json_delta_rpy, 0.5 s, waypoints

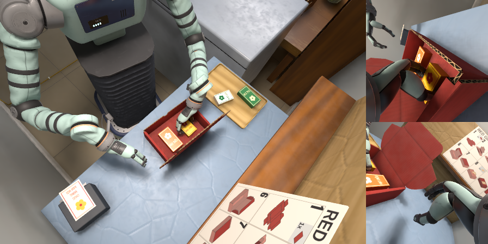R 542 -141 136, 32 19 -93, 80 48 37, 51, tips 12 7 104, 18 72 105, 3 72 105. L 499 104 21, 37 6 -93, -17 99 0, 45, tips 12 -10 104, 18 -68 105, 3 -67 105. Base. Camera 722 -144 903, -26 26 -93, 52 85 9

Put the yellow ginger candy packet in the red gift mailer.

{"right": {"position": {"x": -0.1, "y": 0.7, "z": 0.2}, "rotation": {"roll": -0.3, "pitch": -0.2, "yaw": 0.9}, "grip": 0.65, "thumb": {"thumb_x": 0.0, "thumb_y": -0.2, "thumb_z": 0.0}, "index": {"index_x": -0.1, "index_y": 0.5, "index_z": -0.6}, "middle": {"middle_x": 0.0, "middle_y": 0.3, "middle_z": -0.1}}, "left": {"position": {"x": 0.0, "y": -0.1, "z": 0.4}, "grip": 0.63, "thumb": {"thumb_x": 0.2, "thumb_y": 3.2, "thumb_z": 0.1}, "index": {"index_x": 0.0, "index_y": -3.6, "index_z": 0.1}, "middle": {"middle_x": 0.0, "middle_y": -3.6, "middle_z": 0.3}}, "base": {"forward": 0.1, "left": 0.0, "turn_left": 0.0}}
